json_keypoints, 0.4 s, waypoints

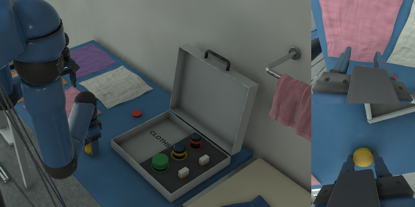R 306 34 26, 0 0 -100, 0 -100 0, 48. L 359 328 122, 0 -1 -100, 100 0 0, 60. Base. Camera -222 -1116 1198, 47 64 -61, 81 -59 0
{"right": {"points": [306.3, 34.2, 145.8, 306.1, 68.3, 25.8, 306.1, 0.0, 25.9]}, "left": {"points": [359.6, 328.9, 242.2, 399.3, 328.1, 122.1, 319.4, 328.2, 122.3]}, "base": [0.0, 0.0, 0.000]}

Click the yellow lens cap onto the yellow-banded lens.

{"right": {"points": [311.6, 26.6, 207.2, 312.0, 56.7, 87.4, 312.0, -1.8, 87.0]}, "left": {"points": [359.5, 328.9, 242.2, 399.2, 328.1, 122.1, 319.3, 328.2, 122.2]}, "base": [0.1, -0.2, 0.000]}
